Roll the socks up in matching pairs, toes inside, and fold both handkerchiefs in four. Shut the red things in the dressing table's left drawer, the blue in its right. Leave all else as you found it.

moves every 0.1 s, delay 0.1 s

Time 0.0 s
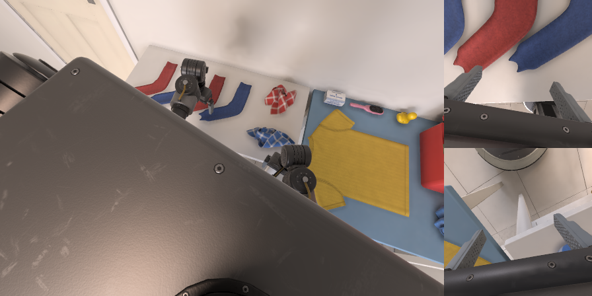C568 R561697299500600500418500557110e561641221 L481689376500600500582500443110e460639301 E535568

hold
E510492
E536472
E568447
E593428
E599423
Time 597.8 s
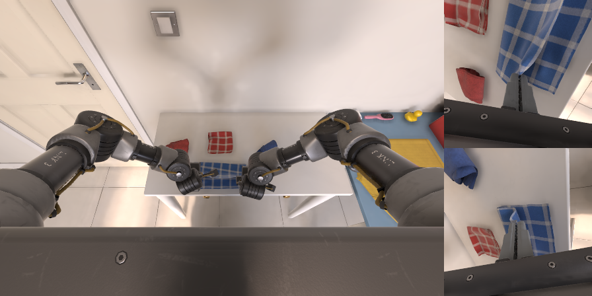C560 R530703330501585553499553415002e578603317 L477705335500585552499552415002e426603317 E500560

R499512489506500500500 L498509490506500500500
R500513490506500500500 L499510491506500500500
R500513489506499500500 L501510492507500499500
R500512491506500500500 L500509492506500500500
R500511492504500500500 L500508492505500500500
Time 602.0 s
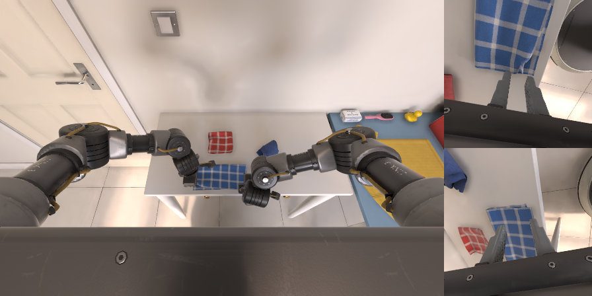C560 R531698319501590544499544410039e588608311 L475703329500600505498505400024e421605314 E500560

L500501502
L499500501499500500497
hold
hold
hold
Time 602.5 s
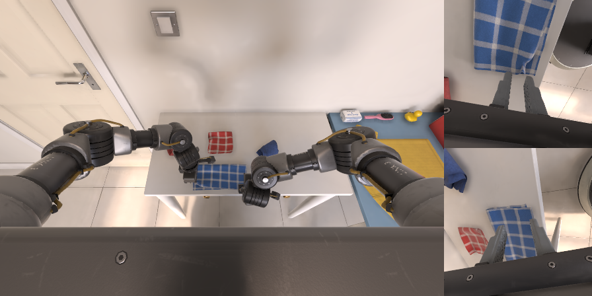C560 R531698319501590544499544410039e588608311 L475704330500600500499500400021e423605315 E500560

hold
B500500505
L500500499 B500500519
B500500537
R498500500 B500500551
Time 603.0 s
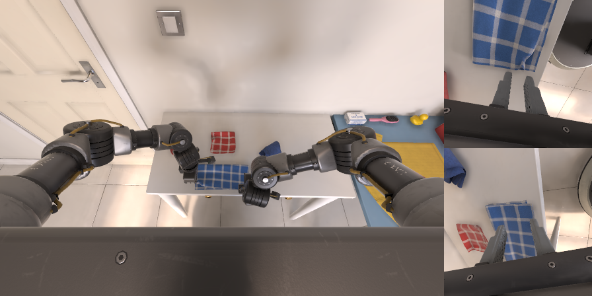C560 R531698319501590544499544410039e589608309 L474704330500600500499500400021e424605316 E500560

R497500500500500500500 L497500500500500500500 B500500556
B500500554
B500500542
B500500524
L503500500
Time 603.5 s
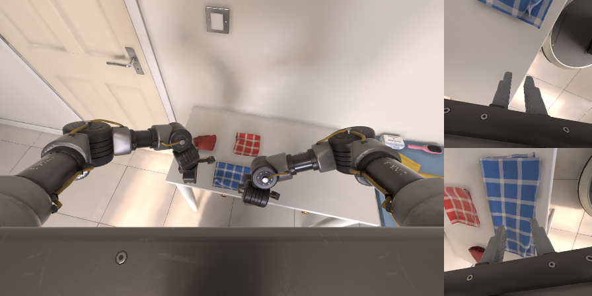C560 R532698319501590544499544410039e589608311 L475704330500600500499500400021e423605315 E500560

R503500499 L503500500
hold
R500500500
hold
hold
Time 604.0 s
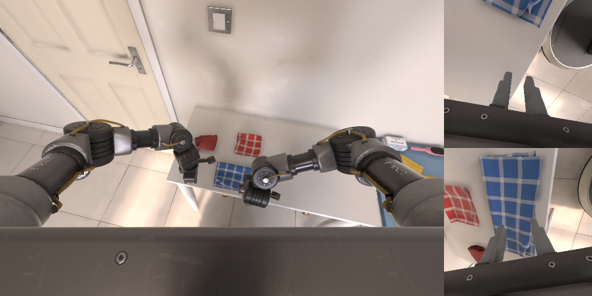C560 R531698319501590544499544410039e588608311 L475704330500600500499500400021e423605314 E500560

hold
hold
R498500500499497499497 L499499500500500500503
R495500501497493497492 L496497500500500500505
R493501502495489496500 L494496500500501500500
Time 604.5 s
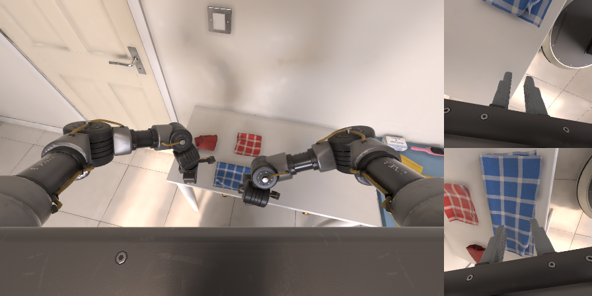C560 R530698320500591541506541409031e587608312 L473703330500600500498500400026e422605315 E500560

R491501503493487495495 L492495500500501500504
R490502503493486494500 L492495500500501500500
R490502503493485494495 L493495500500501500500
R491502502493485495500 L493495500500501500500
R492501502493485495495 L492494500500501500505
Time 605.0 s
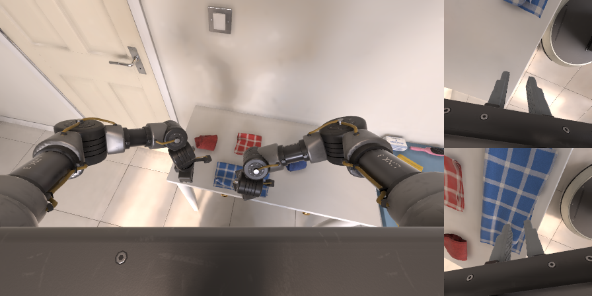C560 R526699321500595530531529410020e581603316 L470701330500600500497500400029e418603315 E500560

R492501502493485494500e482489509 L492494500500501500500
R492502502492485494495 L492495500500501500500
R492502503492485494500 L492495501500501500500
R493503502493485495500 L493495501499502500504
R493502503495484497500 L493495500
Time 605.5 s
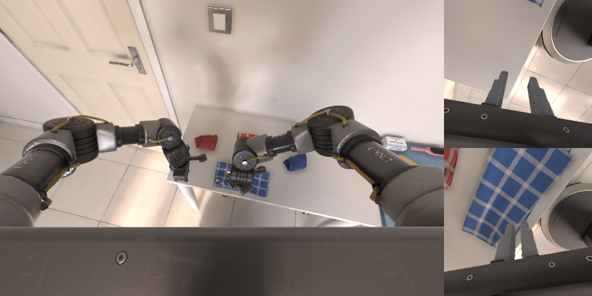C560 R522701322503598518558512419010e572599320 L466698330500600500494500400038e414601315 E500560

R492502503496484500500 L492495499
R492503503497484501500 L492494500
R492504502497483501497 L493494501
R492504502497483501500 L492495501
R492504503496483501500 L492495500
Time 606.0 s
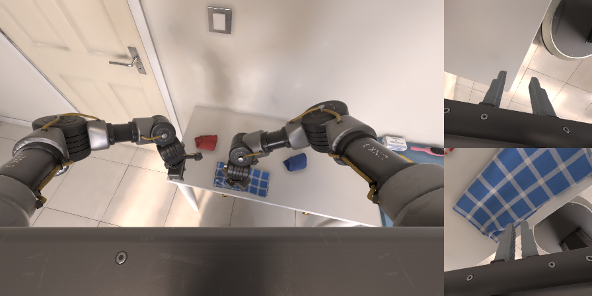C560 R517702324498599512580508440010e569597321 L462695330500600500494500400038e409599315 E500560

R493504503496483501496 L492495500
R493504502497483501495 L493495500
R494504502497483501500 L492495501
R494504502497484501500e489495503 L493495500
R495504502497487501500 L494496500
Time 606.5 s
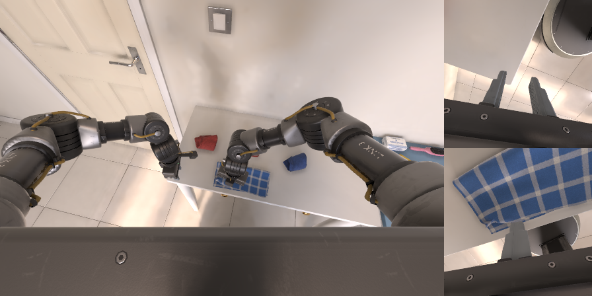C560 R514705325495600504594506467000e564595322 L458692330500600500494500400038e405597314 E500560

R497503501498490500500 L495497500
R498501500499495500500
hold
hold
hold
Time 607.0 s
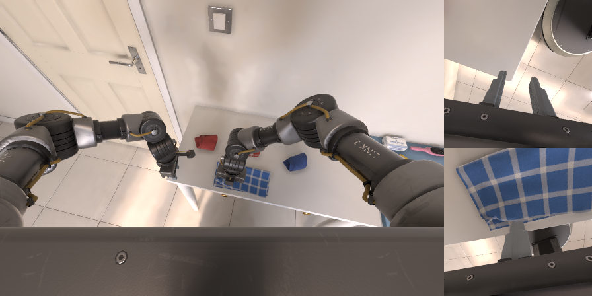C560 R513705325494600501597506476000e562594322 L456691330500600500494500400038e404596314 E500560

hold
R499500502500496500500
R498500504500492500500
R497501506500488500500e496500499
R497502507500485500500e496503498
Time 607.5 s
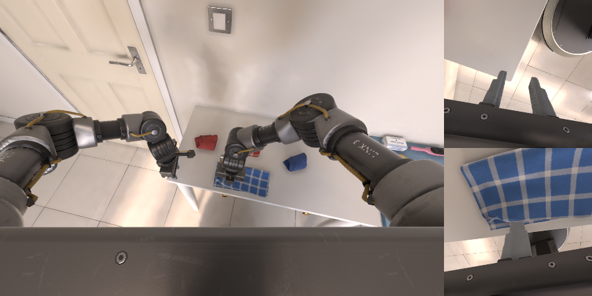C560 R512706327494600501599506486000e561594322 L457692330500600500494500400038e404596314 E500560

R497503507500484499500e493502498 L500500500
R496503508500483499500e491503497
R495504508500483500500e492505496
R496505508500484500500e493506495
R497509507500484500500e491509494
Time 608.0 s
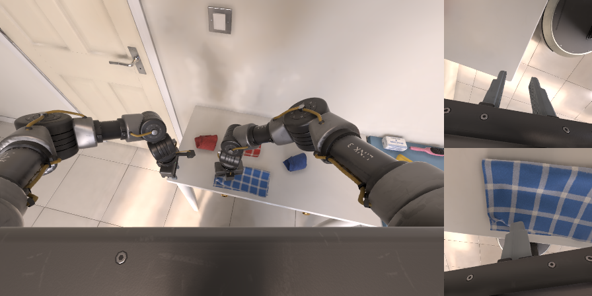C560 R510708332495600499598505520000e557596320 L456692330500600500494500400038e404596314 E500560

R497512507500484500500e489512492
R497512506501488500500e490511491
R497510504501491500500e491509492
R498506502
hold
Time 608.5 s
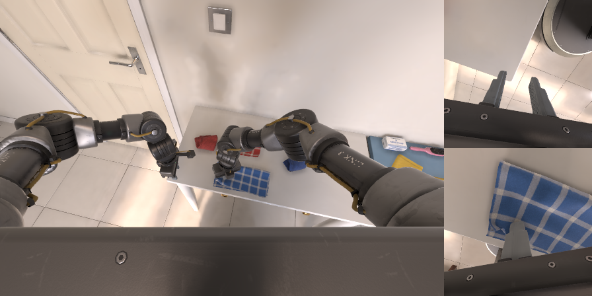C560 R509713334495600498593505536000e552601317 L457692330500600500494500400038e404596314 E500560

R501500500500500500500
hold
hold
R500501500
R500503500
R500504499
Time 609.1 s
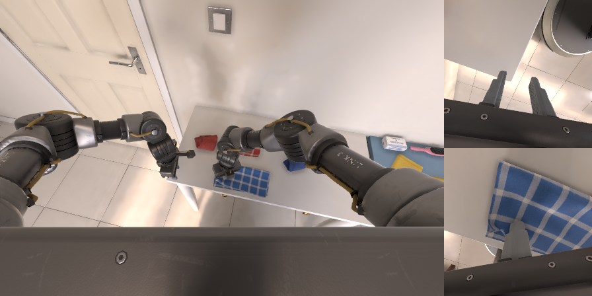C560 R509714334495600498593505536000e552601316 L456692330500600500494500400038e404596314 E500560

R500504500
R499503500
R499503500
R500504500e501506496
R500504500e501508495
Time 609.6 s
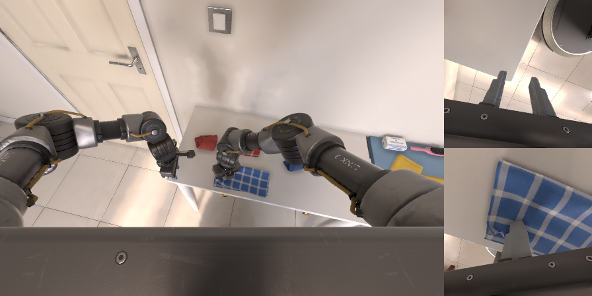C560 R509716334495600498593505536000e551603315 L456692330500600500494500400038e404596314 E500560

R501504499
R500500500
hold
R500500500
hold
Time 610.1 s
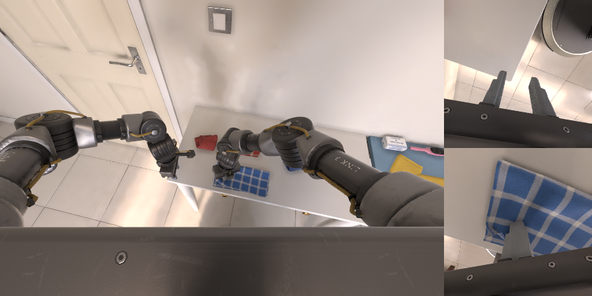C560 R509716334495600498593505536000e551604314 L456692330500600500494500400038e404596314 E500560

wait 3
R500501500
R500501500500500500510
R499501499500500500509
R497501499500500500515
R496501498
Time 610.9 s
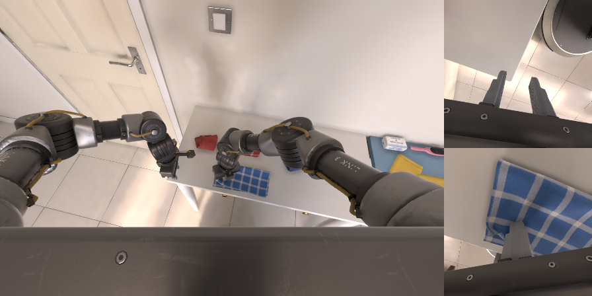C560 R508716334495600498593505536010e551604314 L456692331500600500494500400038e404596314 E500560

R497501498500500500512
R497501498
R497501498500500500507
R496501498
R496501498500500501507
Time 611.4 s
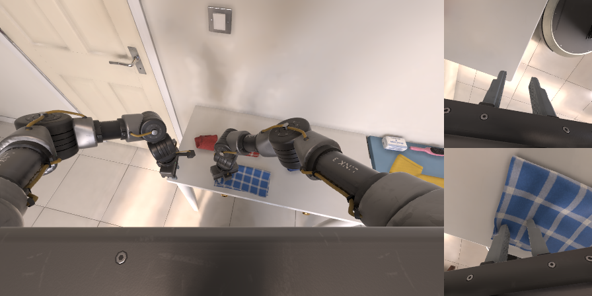C560 R506716333496600498593505536029e549604314 L456692330500600500494500400038e404596314 E500560

R495501497
R496501498500500500507
R496501498
R496501498499500500508
R496501497
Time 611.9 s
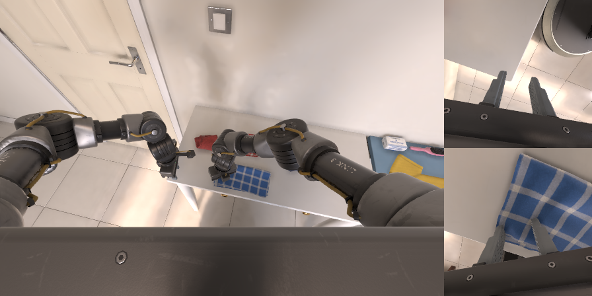C560 R504716332495600498593505536051e547605313 L456692330500600500494500400038e404596314 E500560

R496501498500500501507
R496501498
R497501498
R497501498
hold
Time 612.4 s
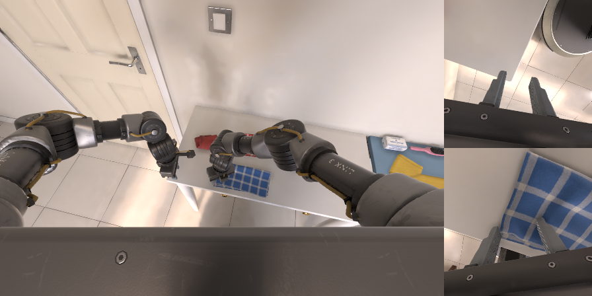C560 R502716331495600498593505536058e546605312 L456692330500600500494500400038e404596314 E500560

hold
hold
R500496501500500500497
R500491502500500500506
R501487504499502500500
R501487505499506499496
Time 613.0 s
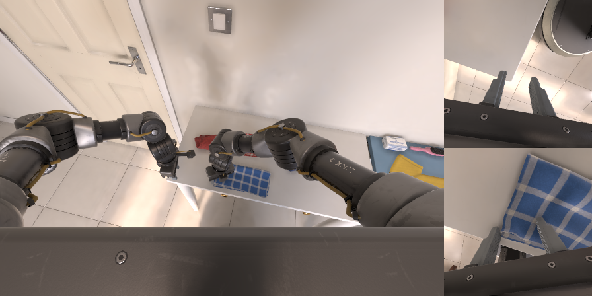C560 R502713332495600498593505536054e548603314 L456692330500600500494500400038e404596314 E500560

R501488508500511498500
R501491508501515497495
R501494509501517497500
R500496509500518498497
R500498508500518498500
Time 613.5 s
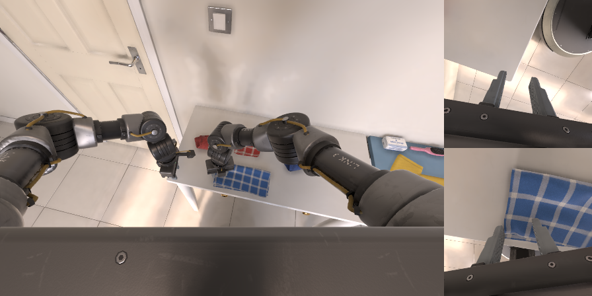C560 R502708337499600499600501509042e546601315 L456692330500600500494500400038e404596314 E500560

R501500507500518499497
R501501505500518499500
R501503505500518500500
R499504504500514500500
R500503503500510500500
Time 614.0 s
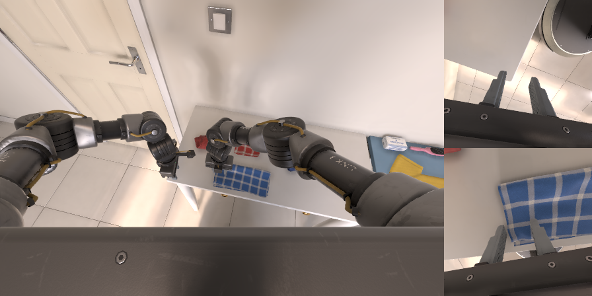C560 R503709339500600499598500480039e543603312 L456692330500600500494500400038e404596314 E500560

R500501501
R501501501501502500500
R500500500
R500500500500500500500
hold
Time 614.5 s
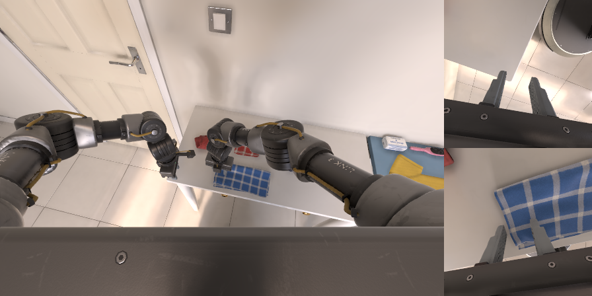C560 R503710340500600500596500473039e543604312 L456692330500600500494500400038e404596314 E500560

hold
R500503499
R501505500
R501506500500499500500
R501507500
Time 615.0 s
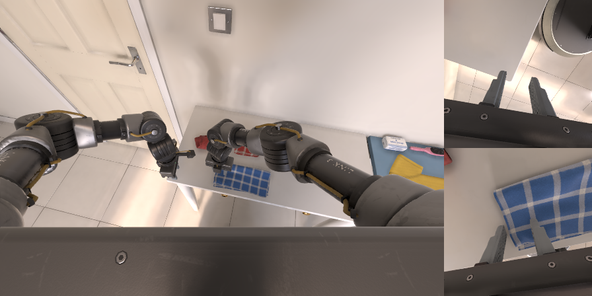C560 R503711340500600500596500473039e541604311 L456692330500600500494500400038e404596314 E500560

R501507499500499500500
R502506500501499500500
R501504500
hold
R500500500
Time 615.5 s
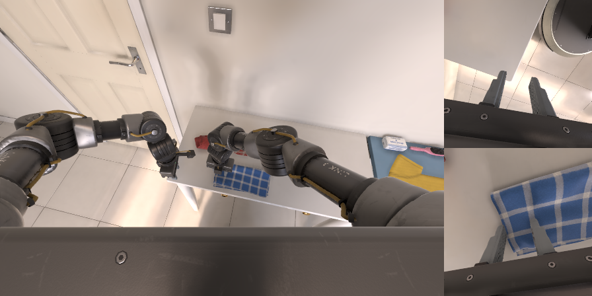C560 R503714340500600500597500475039e540606309 L456692330500600500494500400038e404596314 E500560

hold
hold
R500501500
R500503500
R500504499
R500504500
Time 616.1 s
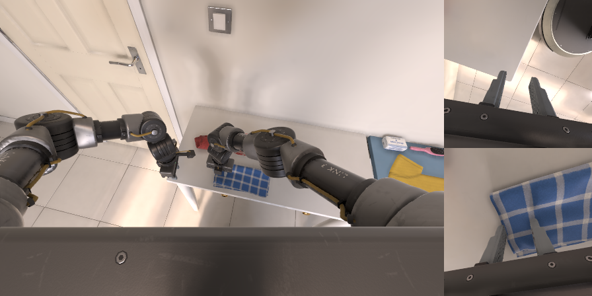C560 R503715340500600500597500475039e538606308 L456692330500600500494500400038e404596314 E500560

R500504500
R500504500
R500503500
R500500500500500500497
hold
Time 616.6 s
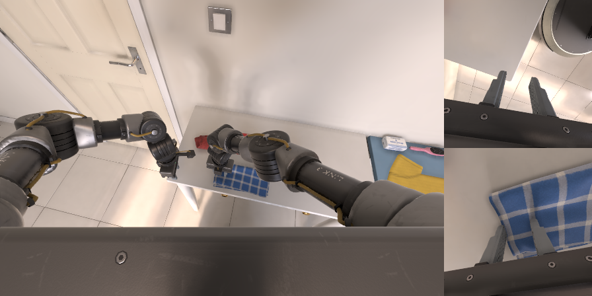C560 R503716340500600500597500475039e536607307 L456692331500600500494500400038e404596314 E500560

R501500500
hold
hold
hold
hold
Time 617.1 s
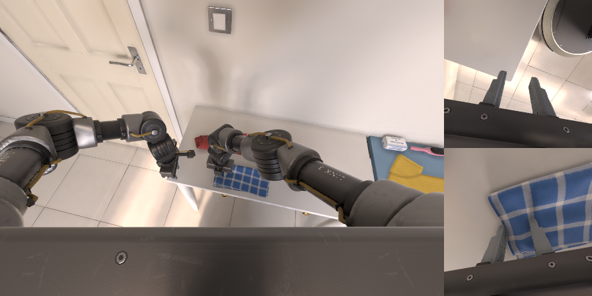C560 R503716340500600500597500475036e537607307 L456692331500600500494500400038e404596314 E500560

R500501500
R500502500
R500502500
R500503500500500500503
R500502500500500500496
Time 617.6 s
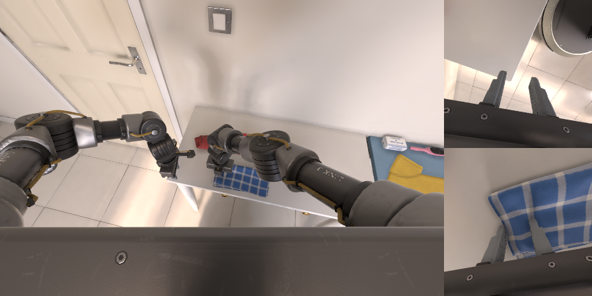C560 R503716341500600500597500475039e535607307 L456692331500600500494500400038e404596314 E500560

hold
hold
hold
hold
hold
R501502499499500500494
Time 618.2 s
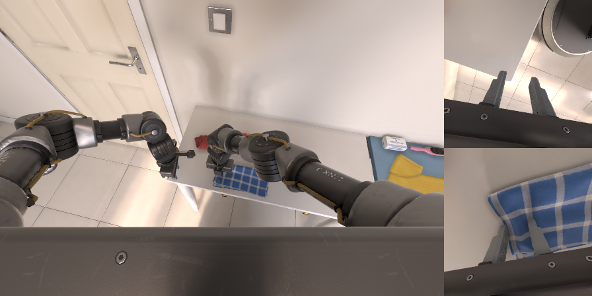C560 R503716340500600500597500475032e535607307 L456692331500600500494500400038e404596314 E500560

hold
R502503499500500499497
hold
R502502499500500500496
hold
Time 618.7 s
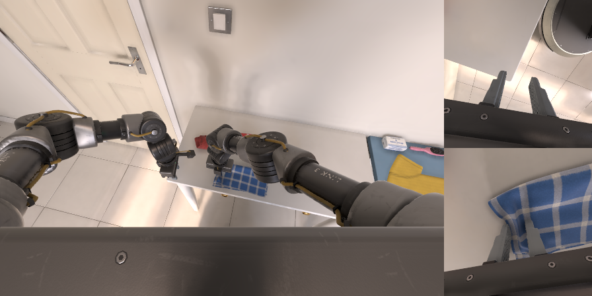C560 R503716340500600500597500475021e535607306 L457692331500600500494500400038e404596314 E500560

R502502499500500500497
hold
R502502499500501499496
hold
hold
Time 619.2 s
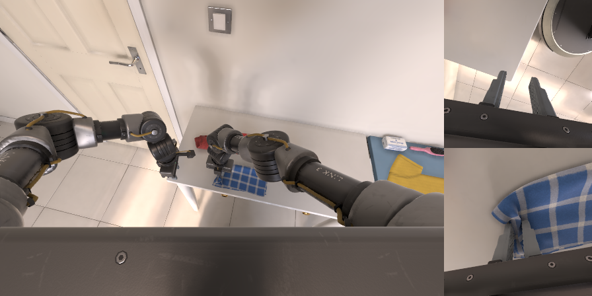C560 R503716340500600500597500475015e535607306 L456692331500600500494500400038e404596314 E500560

R501502499499500500497
R502502499499500500493
R502502499500500500494
hold
hold
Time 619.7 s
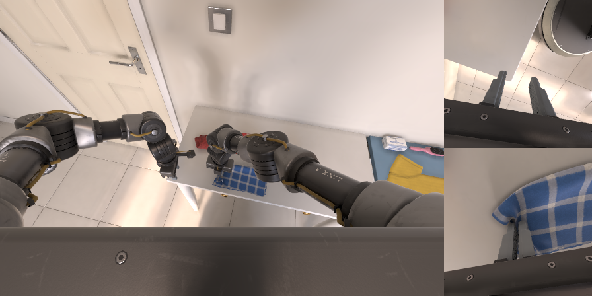C560 R503716340500600500597500475005e535607306 L456692331500600500494500400038e404596314 E500560

hold
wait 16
R501503499
hold
R501502499
hold
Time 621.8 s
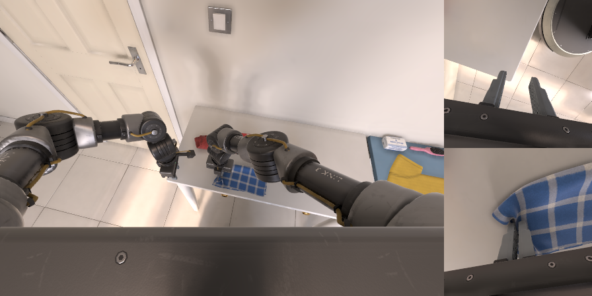C560 R503716340500600500597500475005e535607306 L456692331500600500494500400038e404596314 E500560

hold
hold
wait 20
R501503499
hold
R501502499
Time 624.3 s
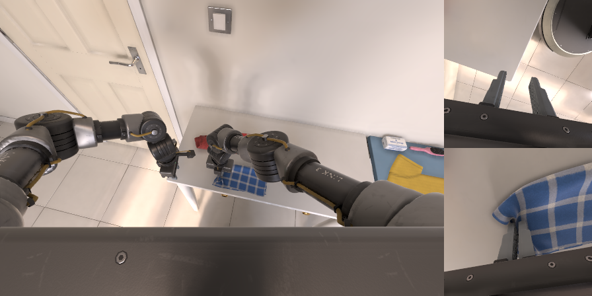C560 R503716340500600500597500475004e535607306 L456692331500600500494500400038e404596314 E500560

hold
hold
hold
hold
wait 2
R501499499
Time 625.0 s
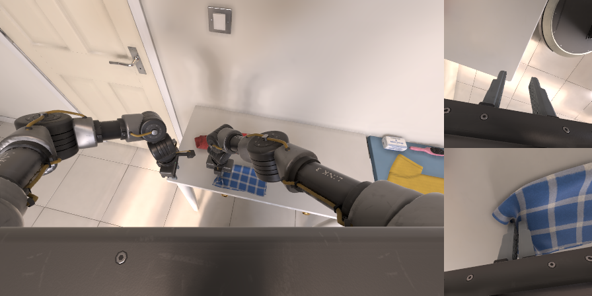C560 R503716340500600500597500475004e535607306 L456692331500600500494500400038e404596314 E500560

R502496499
R502491500500500500495
R502487500
R503486499
R504487499
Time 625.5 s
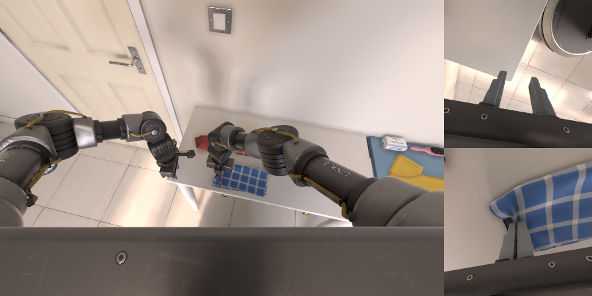C560 R504712340500600500597500475002e544604312 L456692330500600500494500400038e404596314 E500560

R504488499499500501500
R504488499500500502500
R505488499500500503500
R507489498500500503500
R508489498501500503500
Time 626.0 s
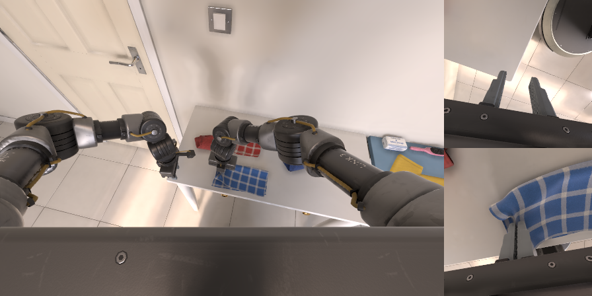C560 R507705339497600500597503475002e555602316 L456692330500600500494500400038e404596314 E500560

R509490498501500503500
R507492498
R506494498500500501500
hold
hold
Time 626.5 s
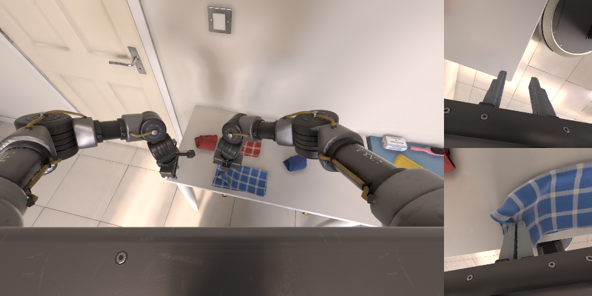C560 R510701338494600502597507475002e564601318 L456692330500600500494500400038e404596314 E500560

R500500500
hold
R500500500
R498502500
R496505501499500499500
R494509501499500498500
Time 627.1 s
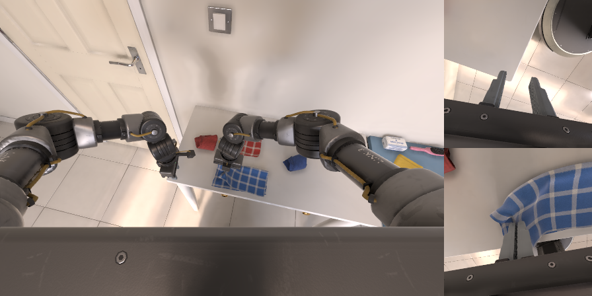C560 R509702338494600501597506475002e562601318 L456692330500600500494500400038e404596314 E500560

R492511502499500497500
R492512502500500496500
R493512501500501496500
R495514501
R496516501
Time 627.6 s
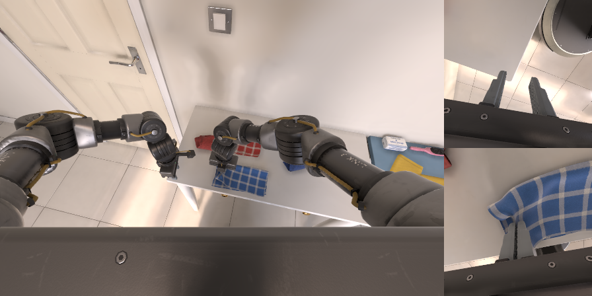C560 R506709339500600500597500474002e548604314 L457692330500600500494500400038e404596314 E500560

R496515501
R496512501500500500527
R496507501
R496502501500500500540
R497500500500500500537
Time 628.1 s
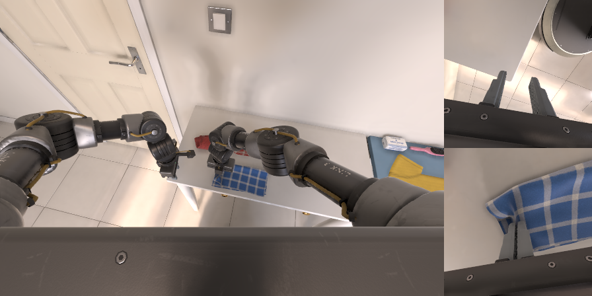C560 R504714340500600499597500474013e539606309 L456692330500600500494500400038e404596314 E500560

R498500500
hold
hold
hold
hold
Re504504498
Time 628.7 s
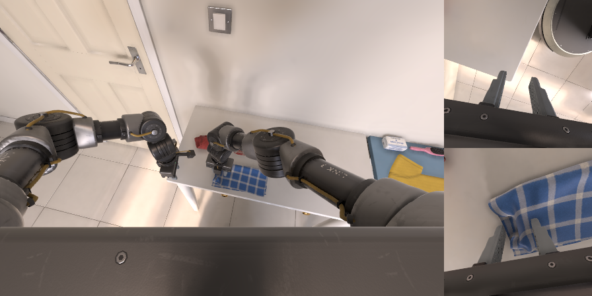C560 R503714340500600500597500474043e538606308 L456692330500600500494500400038e404596314 E500560

hold
Re507508496
hold
R501501500500500500500e509509496
Re510510495
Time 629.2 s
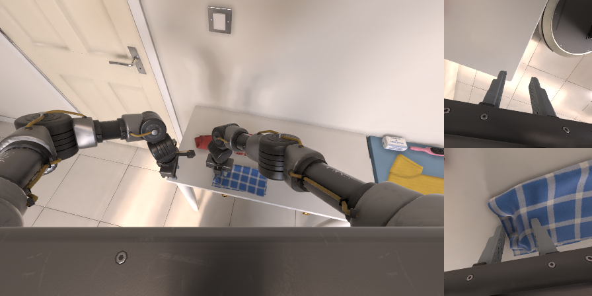C560 R503714340500600499597500474043e541609307 L456692330500600500494500400038e404596314 E500560

Re511511494
Re510510493
R500500500e510512492
Re509512491
Re509513490
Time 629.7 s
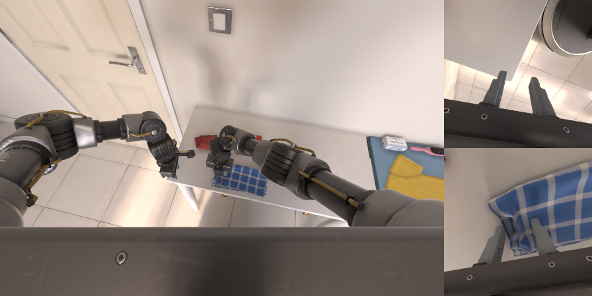C560 R503714340500600499597500474043e546615303 L456692330500600500494500400038e404596314 E500560

Re507512489
R501502500
R500503500
R499504500
R500504500
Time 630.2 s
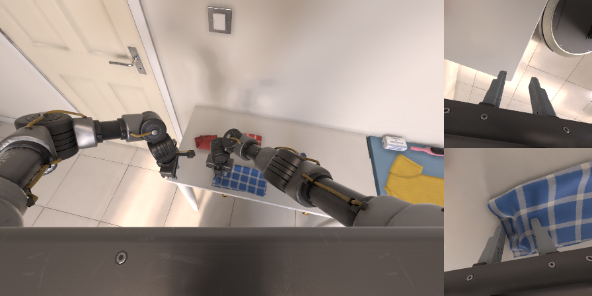C560 R503715340500600499597500474043e547618300 L456692330500600500494500400038e404596314 E500560

R500504500
R500503500
R500503500
R500500500
hold
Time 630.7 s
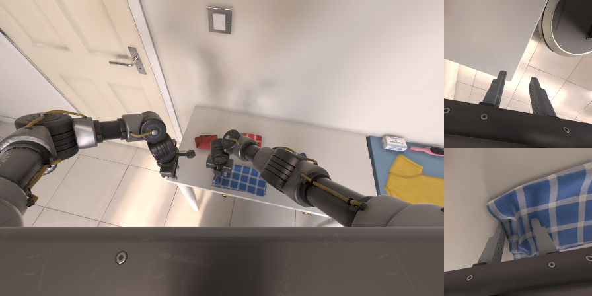C560 R503716340500600500597500474043e546618301 L456692331500600500494500400038e404596314 E500560

hold
hold
hold
hold
R500498499500500500497
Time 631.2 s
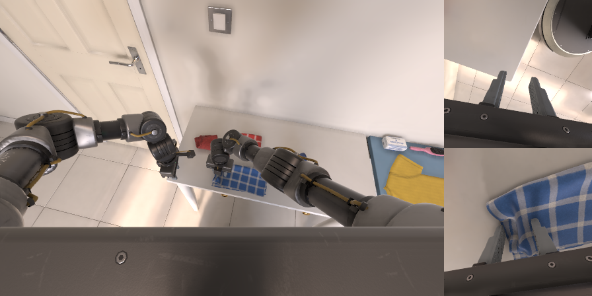C560 R503716340500600500597500474043e546618300 L456692331500600500494500400038e404596314 E500560

R500497499
R501497500
R501497500501499500500
R502498499
R502500499
